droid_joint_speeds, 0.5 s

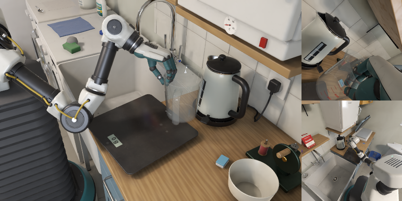R joints 40 37 116 1 -109 20, 482 -479 1118, 11 -34 -93, 81 -51 28, 0, tips 16 39 124, 24 54 126, 4 51 124, -13 52 121, -26 60 109. Torso joints 315. Camera 93 -1108 1605, 37 70 -61, 88 -47 0

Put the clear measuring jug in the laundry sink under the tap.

[-0.24, 0.13, 0.39, 0.59, 0.17, -0.02, 1.00, 0.000, 0.000, 0.000, 0.000, 0.000, 0.001, 0.000, 0.000, 0.000, 0.000, 0.000, 0.000, 0.000, 0.000, 0.000, 0.000]
